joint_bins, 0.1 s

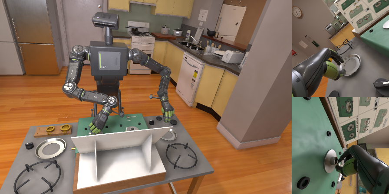R joints 58 11 -76 78 6 -106 52, 552 -137 88, -6 -63 -77, 98 -17 5, 4, tips 15 33 124, 16 60 125, 6 43 74, -10 40 66, -22 39 59. L joints -5 64 -18 111 4 -31 62, 487 375 79, 43 1 -90, -90 0 -43, 21, tips 15 -29 125, 23 -65 126, 6 -65 125, -10 -40 66, -21 -39 60. Torso joints 424. Camera 1334 -94 799, -82 28 -50, 26 96 11

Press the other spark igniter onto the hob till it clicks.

128 128 128 128 128 128 128 1 128 129 127 128 127 127 128 128 128 128 128 128 128 128 128 128 128 128 128 128 128 128 57 128 128 128 128 128 128 128 128 128 128 128 128 128 128 128 128
